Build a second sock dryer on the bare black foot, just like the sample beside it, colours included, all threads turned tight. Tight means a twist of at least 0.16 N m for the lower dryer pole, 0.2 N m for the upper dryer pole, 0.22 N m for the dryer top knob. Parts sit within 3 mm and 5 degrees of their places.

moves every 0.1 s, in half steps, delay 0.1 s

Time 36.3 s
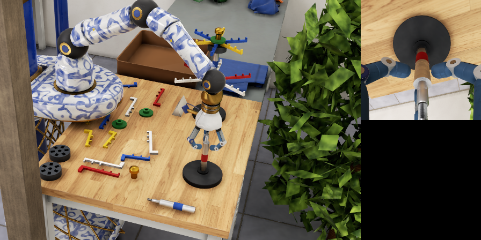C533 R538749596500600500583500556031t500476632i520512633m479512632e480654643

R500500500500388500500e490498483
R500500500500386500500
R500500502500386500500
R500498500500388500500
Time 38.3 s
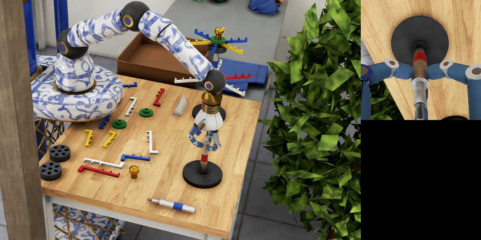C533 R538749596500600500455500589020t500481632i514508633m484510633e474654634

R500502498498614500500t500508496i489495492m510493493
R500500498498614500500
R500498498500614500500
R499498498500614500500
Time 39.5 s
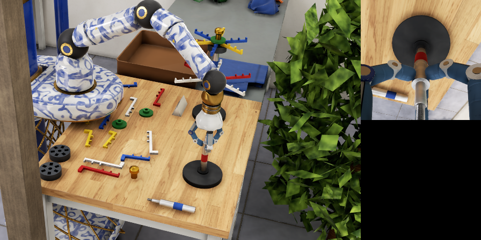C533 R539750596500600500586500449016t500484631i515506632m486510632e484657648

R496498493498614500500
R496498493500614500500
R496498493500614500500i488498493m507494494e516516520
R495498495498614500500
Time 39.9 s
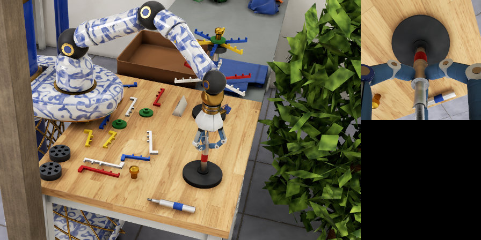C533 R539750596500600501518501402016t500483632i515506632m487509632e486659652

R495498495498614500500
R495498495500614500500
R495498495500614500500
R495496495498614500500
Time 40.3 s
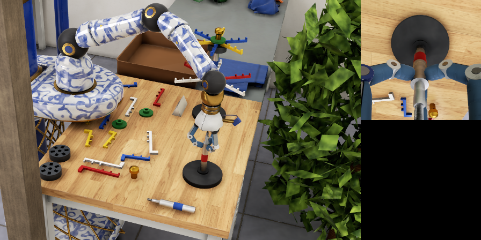C533 R539750596500600501437501422016t500483632i513506632m485508632e489663656

R495496495498614501500e512520517
R497496495500614500500
R497496495500614500500t500507495i491497494m510496493
R497496495498614500500
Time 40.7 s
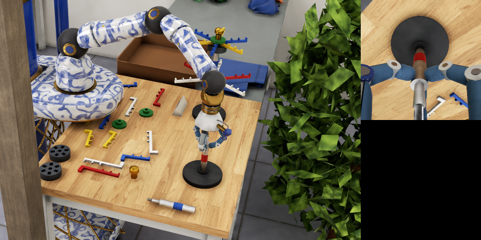C533 R539750596500600500400500497016t500483632i512507632m484508632e492666659

R497496495498612500500
R497496495500598500500e508520508
R499496496500576500500
R499496496500544500500t500505497i492495495m511494493
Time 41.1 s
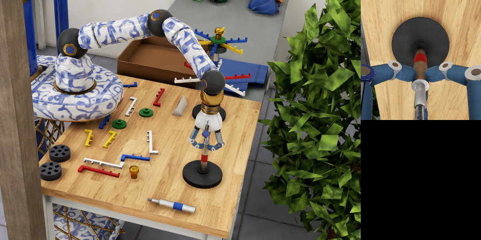C533 R539750596500600500427500568016t500485631i512508632m484510632e493670662

Ri492495494m512493492
hold
hold
R499496496500496500500t500502499i495497497m506496496
R499494496500490500500t500500499i499500500m501500500
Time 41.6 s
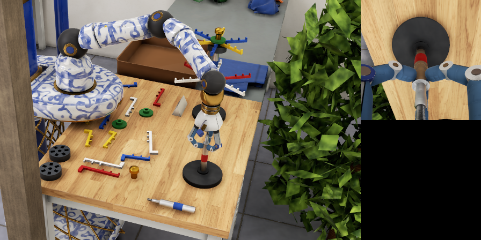C533 R539750596500600500436500577016t500485631i512508632m484511632e494671662

R499494496500478500500t500499500i501500500m499500500
R499496496500462500500t500498500i502500500m499501500
R499498498500430500500t500497500i502501499m499501499
R498500500500400502500t500497500i503501499
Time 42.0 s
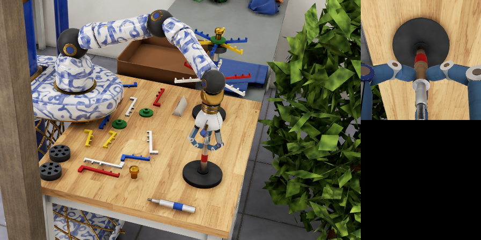C533 R539750596500600500424500565020t500484631i513509633m481512634e493670662

R498500501501390502500t500495501i506503500m498501499e494488490
R500500500502388500500m497501499
R500502500502388500500t500496502m498500500
R498500501500386500500t500498501m500499500
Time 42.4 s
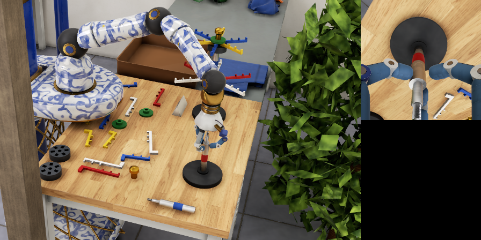C533 R539749596500600500400500492028t500479631i518511632m480513633e492667659

R500498502500386500500
R500498502500386500500e493486488
R500500500502388500500
R500500500502388500500m500499500
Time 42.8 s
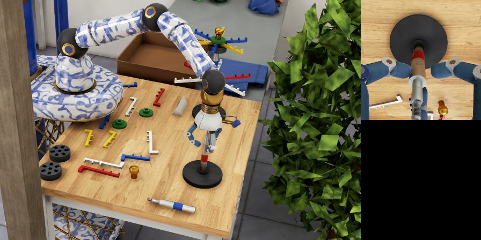C533 R538749596500600500441500419030t500477632i520512633m479512633e489663656

R500500500500386500500
R500500500500386500500
R500500502502388500500
R500500502502388500500e490492483
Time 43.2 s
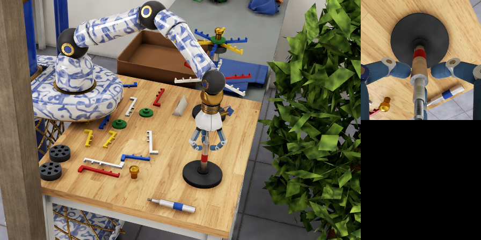C533 R539749596500600500523499403030t500477632i520512633m479512633e486659652

R500498500500386500500
R500500500500386500500
R500500500502388500500
R500500500502386500500
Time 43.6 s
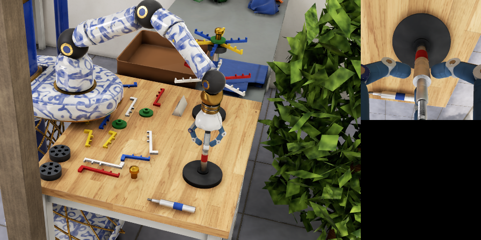C533 R538749596500600500588500453030t500477632i520512633m479512633e484657648

R500500502500386500500
R500500502500388500500e491494486
R500498500500388500500
R500500500500388500500
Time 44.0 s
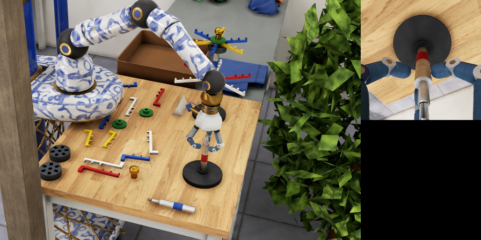C533 R538749596500600500593500537030t500477632i520512633m479512633e481655644

R500500502502386500500
R500500502502386500500
R500500500500386500500
R500500500500388500500
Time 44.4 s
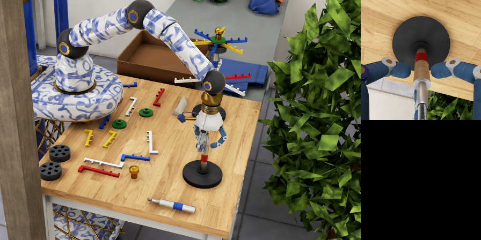C533 R538749596500600500533500594030t500477632i520512633m479512633e477654639

R500500500500388500500
R500500500502390500500e490500483
R500498502502402500500
R501500502500424500500
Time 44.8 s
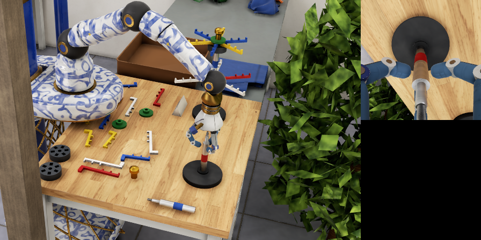C533 R538749595500600500451500587030t500477632i520512633m479512633e475654634

R500500500500456498500
hold
hold
hold
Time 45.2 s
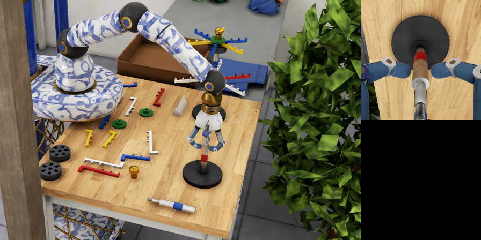C533 R538749596500600500423500564030t500477632i520512633m479512633e473654632

R500500500500502500500t500505500i496497500m505498500
R500500500500504500500
R500500500500508500500i496497500m505498500
R500500500500510500500t500503500i496498500m504497500
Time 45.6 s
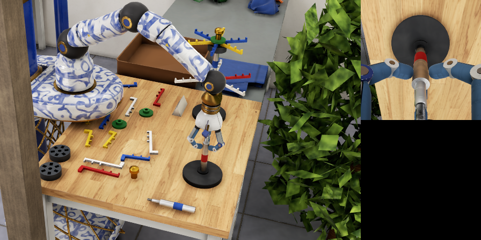C533 R538749596500600500424500566023t500481632i517510633m483510633e473654632

R500498500500516502500t500503500i496498500m504497500
R500498500500530502500t500501500i495498500m500499500
R500500500500562500500t500500499i497499498m503498498
R498502500498594500500t500503497i494497495m507496495
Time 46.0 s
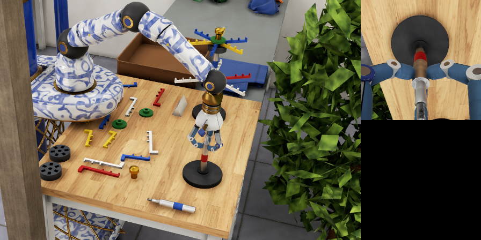C533 R538749596499600500439499579019t500482633i514508634m484509634e474654633

R500502500498608500500t500505496i492496494m509494493
R500502498498608500500t500506496i492496494m510493493
R500500498500610500500i491496494m510493493
R499500498500610500500t500506497i490496494m510492493
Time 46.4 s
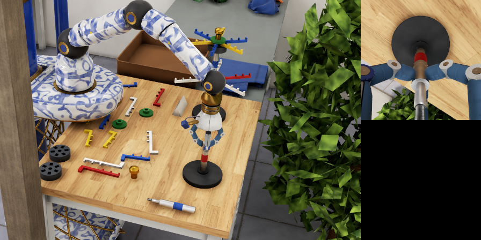C533 R538750596500600500514500599017t500483631i514507632m486510632e476654637

R499500496500610500500
R499500496500610502500
R499500496500610502500t500505497
R499500496498610500500
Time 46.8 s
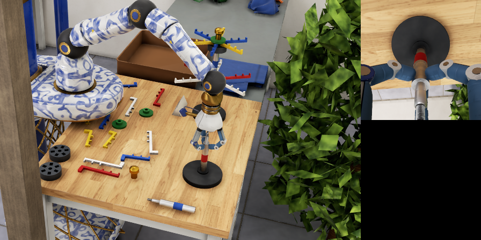C533 R539750596500600500582500557016t500484631i514507632m486510632e479655641

R497500495498610500500
R497498495500610500500
R497498493500610500500
R497498493498610501500e517514523
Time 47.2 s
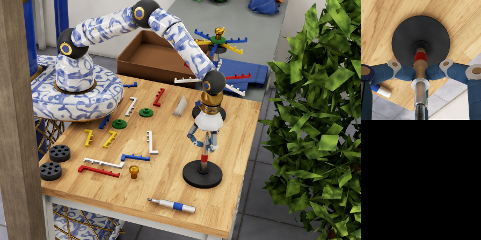C533 R539750596500600500597500477016t500483631i515507632m486509632e482656646

R495498495498610501500i489497493m508492493
R495498495500610500500
R495498495500610500500
R495498495498610500500
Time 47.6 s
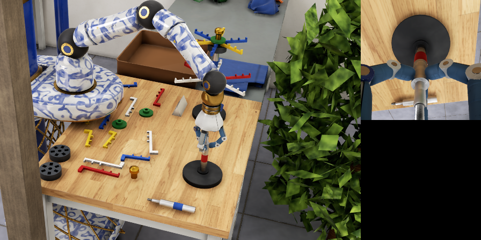C533 R539750596500600500549500413016t500483632i515506632m486509632e485658650

R495498495498608500500
R495498495500610500500i489498493m508492493e514518520
R495498495500610500500
R495498495498610500500
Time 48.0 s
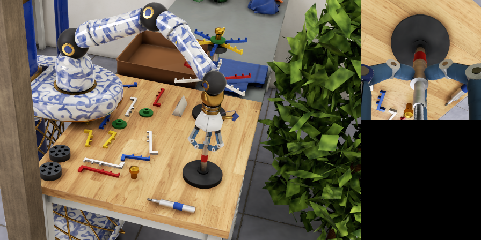C533 R539750596500600500468500405016t500482632i514506631m486508632e488661654

R495498495498610500500
R497498495498608500500i490499495
R497498497500594500500
R497498497500574500500t500508496i493498496m511494493
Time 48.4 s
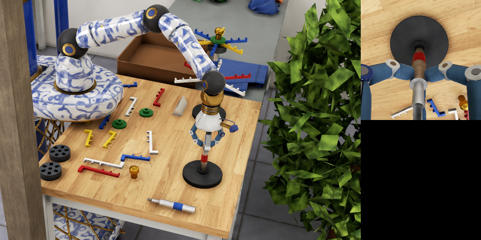C533 R539750596500600500410500457017t500482632i512507631m484507632e490664657

R499498496500542500500
hold
Ri493496495
hold
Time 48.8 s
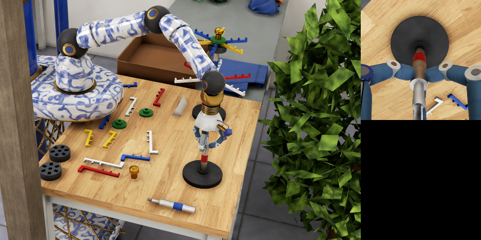C533 R539750596500600500402500482016t500482632i511508631m484507633e491666658

Rt500505497i495497497m509495494
R497496497500496500500t500502499i498499499m503498498
R497496497500490500500t500499500i500501500m499500500
R499496498500478502500t500499500i501501500m499501500
R499496498500462502500t500498500i502501500m499501500
R499498498500434500500t500498499i503501499m499502499e497494495
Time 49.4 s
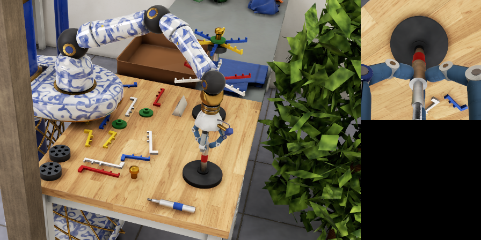C533 R539750596500600500403500475020t500481633i512508632m482507633e491665658

R500500500502408500500t500496499i506503500m497503499
R500500502502396500500t500496499i506503500
R500500502500394500500t500496500i505502501m498503500
R498500501500394500500t500499500i503501501
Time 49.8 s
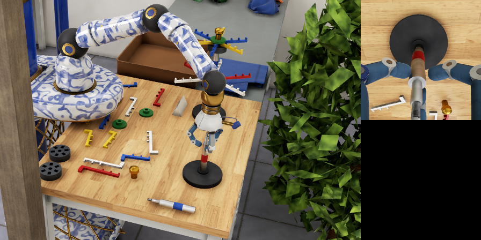C533 R539750596500600500436500423028t500476632i517511631m480510632e489663656

R500500500502394500500t500501501m500501500
R500500500502394500500
R500500500502394500500e491492488
R500500502500394500500t500501500i501500500
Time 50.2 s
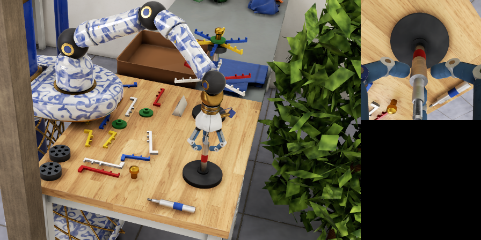C533 R538750595500600500512500401031t500476633i519512632m479512633e486659652

R500500500500394500500
R500500500502394500500
R500500500502396500500
R500500502500396500500
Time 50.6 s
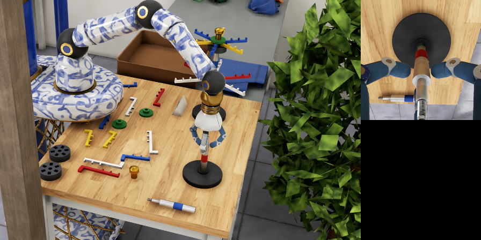C533 R538750596500600500580500439031t500477633i520512632m479512633e484657648

R500498502500394500500
R500500502502394500500
R500500500502394500500e491498484
R500500500500394500500
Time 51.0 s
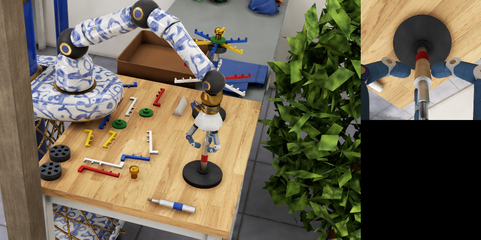C533 R538750596500600500599500515031t500477633i520512632m479512633e481655644

R501498502500396500500
R500498500500410500500
R500500500500430500500
R500500500500460500500
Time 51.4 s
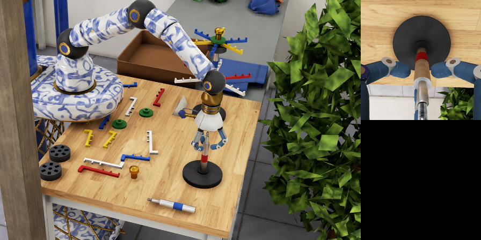C533 R538750596500600500562500579031t500477633i520512632m479512633e478654640

hold
hold
hold
R500500502500502500500t500505500i496498500m505498500
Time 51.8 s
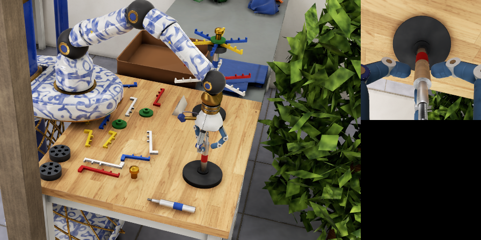C533 R538750596500600500547500588031t500477633i520512632m479512633e478654639

R500500502500504500500
R500500502500506500500t500505500i496498500
R500500502500506500500t500504500i496498500m504497500
R500500500500506500500t500503500i496498500m504497500
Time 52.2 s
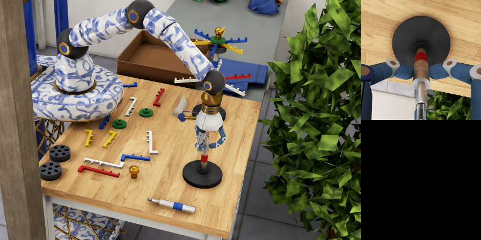C533 R538750596500600500549500587022t500482633i517510632m483510633e478654640

R500500500500508500500t500501500i496498500m500499500
R500502500500512500500t500502498i497498498m504498497
R500502500500518500500t500508494i489494492m512493491
R500504500500526500500t500512491i485491487m517490487
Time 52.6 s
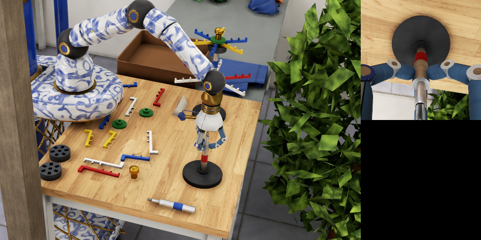C533 R539750596500600500556500583018t500483633i515508633m485509633e478654640

R500504500500538500500i485492488
R498502500500564500500t500511493i484492488
R498502500500586500500t500512492i482491486m518489486
R498502500500584500500t500514491i480490484m519488484
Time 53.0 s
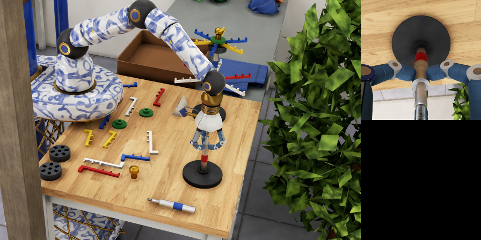C533 R539750596500600500583500555016t500484631i514508631m486509632e479654642

R499502498500568500500t500515490i480489483m520487483
R499502498500538502500
R499502498500512500500t500514490i479489483
R499502498500502500500
